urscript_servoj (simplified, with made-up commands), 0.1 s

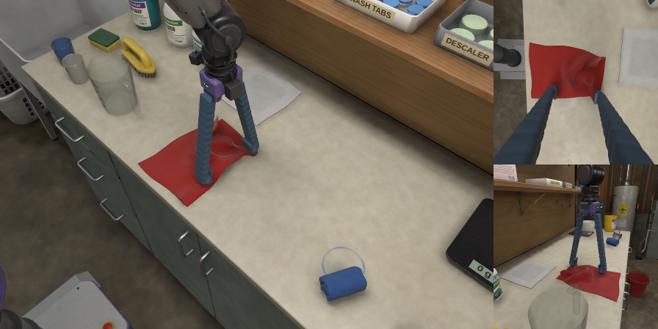R joints 20 49 99 1 32 -104, 718 -244 22, 1 0 -100, 99 -10 1, 132. Torso joints 312. Camera 277 -747 882, 43 42 -80, 69 -72 -1
servoj([0.3442, 0.8516, 1.7206, 0.0088, 0.5651, -1.8193])
rq_move(78)
set_torso([0.312])

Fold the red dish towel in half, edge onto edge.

servoj([0.3436, 0.8586, 1.7178, 0.0095, 0.5598, -1.8198])
